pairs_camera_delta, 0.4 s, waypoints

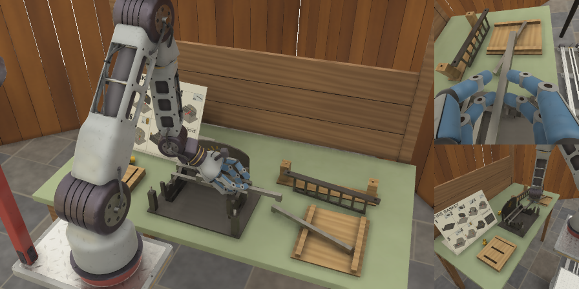R 69 123 1337, 77 54 33, -21 71 -67, 20, tips 19 -28 146, 18 8 147, -18 2 142, -18 -22 147. Base. Camera 1057, -4 -80 -59

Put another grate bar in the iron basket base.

position x=-90 y=-20 z=+59 rotation rx=+0.1 ry=-0.2 rz=+0.2 grip=+1 thumb thumb_x=+0 thumb_y=+0 thumb_z=+0 index index_x=+0 index_y=+0 index_z=-1 middle middle_x=+0 middle_y=-15 middle_z=-9 ring ring_x=+0 ring_y=+17 ring_z=-6
